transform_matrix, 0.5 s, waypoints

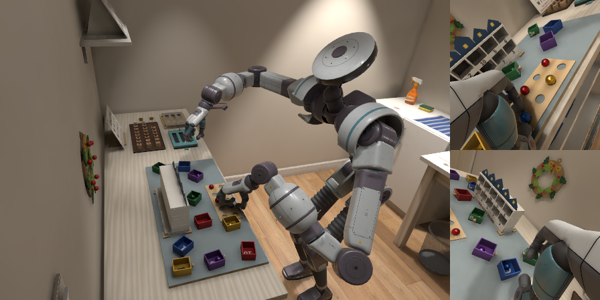R 660 -330 153, 12 7 -99, 85 50 14, 18, tips 24 32 133, 25 85 135, 9 55 92. L 582 54 20, 2 -2 -100, -87 50 -2, 16, tips 24 -32 133, 26 -84 136, 9 -54 92. Base. Camera 972 1013 909, -29 -81 -51, -95 31 5
right matrix: -0.508 0.852 0.123 0.660 0.861 0.503 0.072 -0.330 0.000 0.143 -0.990 0.153; gripper: 0.018; thumb: 0.024 0.032 0.133; index: 0.025 0.085 0.135; middle: 0.009 0.055 0.092
left matrix: -0.496 -0.868 0.018 0.582 -0.868 0.495 -0.016 0.054 0.005 -0.024 -1.000 0.020; gripper: 0.016; thumb: 0.024 -0.032 0.133; index: 0.026 -0.084 0.136; middle: 0.009 -0.054 0.092
base: 0.000 0.000 0.000

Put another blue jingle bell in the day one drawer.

right matrix: -0.508 0.852 0.123 0.660 0.861 0.503 0.072 -0.330 0.000 0.142 -0.990 0.152; index: 0.026 0.085 0.135; middle: 0.009 0.055 0.093
left matrix: -0.496 -0.868 0.019 0.583 -0.868 0.496 -0.017 0.054 0.005 -0.025 -1.000 0.018; gripper: 0.007; thumb: 0.024 -0.038 0.133; index: 0.027 -0.074 0.136
